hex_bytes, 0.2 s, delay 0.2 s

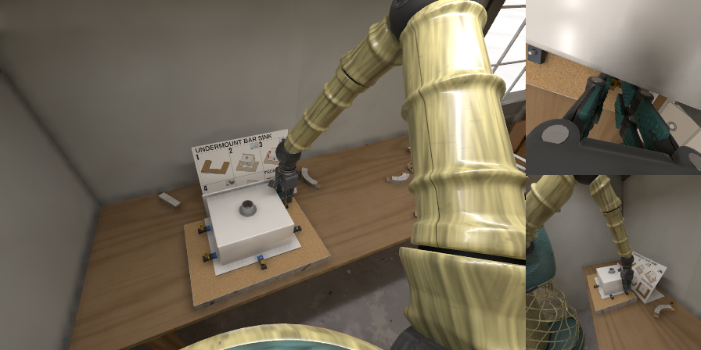R 88 672 623, 0 100 1, -43 0 91, 17. Base. Head -19 41. Camera 1609, 0 66 75, 100 0 0

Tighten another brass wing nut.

7FF7FE7FA8047FB29DD91800800800800800
